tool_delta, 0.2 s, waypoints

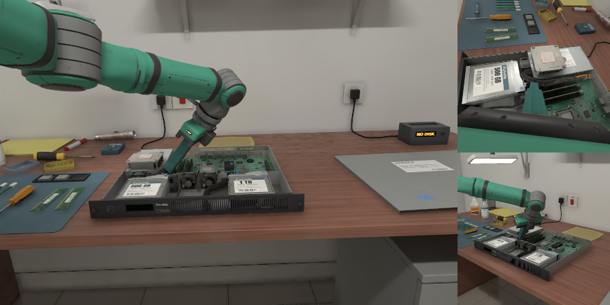R -166 312 873, -58 78 21, 33 -1 95, 0. Camera 1126, -1 30 95, 100 3 0

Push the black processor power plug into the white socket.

R494497510501499501500
